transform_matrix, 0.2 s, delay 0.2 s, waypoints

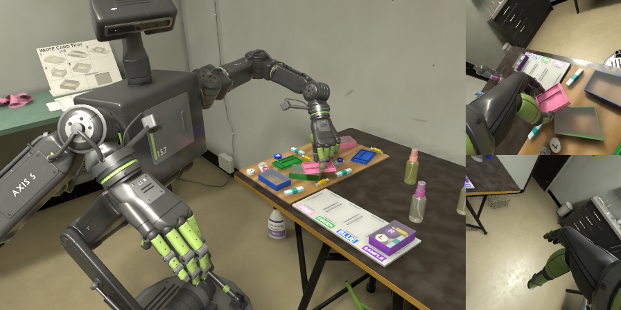R 380 -327 249, 0 0 -100, 100 0 0, 96, tips 15 -12 123, 21 106 124, 4 106 125, -13 107 122, -28 104 102. L 369 335 78, -1 1 -100, -59 81 1, 31, tips 15 -15 124, 16 -77 125, 6 -45 63, -11 -43 56, -22 -42 51. Base. Camera 709 -628 620, -51 74 -44, 84 53 -8
right matrix: 0.000 1.000 -0.001 0.380 1.000 0.000 0.000 -0.327 0.000 -0.001 -1.000 0.249; gripper: 0.096; thumb: 0.015 -0.012 0.123; index: 0.021 0.106 0.124; middle: 0.004 0.106 0.125; ring: -0.013 0.107 0.122; little: -0.028 0.104 0.102
left matrix: -0.810 -0.587 -0.009 0.369 -0.587 0.810 0.009 0.335 0.002 0.012 -1.000 0.078; gripper: 0.031; thumb: 0.015 -0.015 0.124; index: 0.016 -0.077 0.125; middle: 0.006 -0.045 0.063; ring: -0.011 -0.043 0.056; little: -0.022 -0.042 0.051
base: 0.000 0.000 0.000

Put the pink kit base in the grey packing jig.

right matrix: 0.000 1.000 -0.001 0.379 1.000 0.000 0.001 -0.327 0.001 -0.001 -1.000 0.249
left matrix: -0.519 -0.855 -0.002 0.405 -0.855 0.519 0.006 0.259 -0.004 0.004 -1.000 0.064; gripper: 0.017; thumb: 0.016 -0.030 0.122; index: 0.017 -0.063 0.123; middle: 0.006 -0.045 0.064; little: -0.021 -0.041 0.051
